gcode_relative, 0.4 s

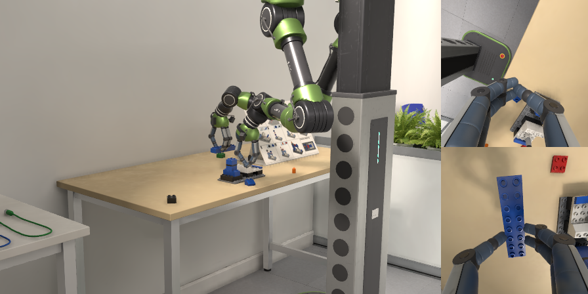R 560 15 885, 0 0 -100, -100 1 0, 25, tips 0 -20 144, 12 22 146, -12 22 146. L 253 193 882, 0 0 -100, 94 35 0, 0, tips 0 6 144, 12 -3 146, -12 -3 146. Base. Camera -1076 1775 1310, 67 -72 -17, -73 -68 0

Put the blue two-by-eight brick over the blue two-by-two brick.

T1 G91 G1 X-89.7 Y47.3 Z30.1 A0.1 B0.9 C0.2 S10.2
